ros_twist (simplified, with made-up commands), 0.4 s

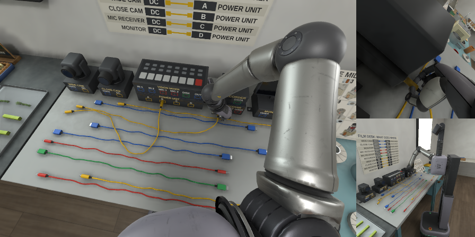R 461 -255 16, 24 13 -96, -35 -91 -21, 2, tips 15 28 90, 16 47 91, 6 38 53, -8 36 47. Base. Head -10 59. Camera 116 -13 623, 51 -9 -86, -17 -98 0

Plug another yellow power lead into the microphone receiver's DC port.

twist: {linear: {x: 0.026, y: 0.001, z: -0.004}, angular: {x: 0.00, y: 0.00, z: 0.00}}
gripper: {position: 0.000}
thumb: {thumb_x: 0.003, thumb_y: 0.021, thumb_z: -0.017}
index: {index_x: 0.005, index_y: -0.016, index_z: -0.019}
middle: {middle_x: 0.000, middle_y: 0.000, middle_z: 0.000}
ring: {ring_x: 0.000, ring_y: 0.000, ring_z: 0.000}
cmd_vel: {linear: {x: -0.001, y: 0.000}, angular: {z: -0.001}}
head: {pan: 0.00, tilt: 0.00}
